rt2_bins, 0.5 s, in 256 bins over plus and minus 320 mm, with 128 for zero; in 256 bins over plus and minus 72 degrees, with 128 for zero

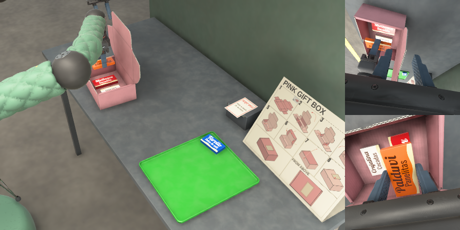R 790 88 125, 0 0 -100, -1 100 0, 49. L 873 248 248, 1 -51 -86, 100 2 0, 40. Base. Camera 438 -1348 1077, 33 67 -66, 90 -45 -1

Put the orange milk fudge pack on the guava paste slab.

0 128 128 102 128 128 128 149 128 128 128 128 128 128 163 128 128 128
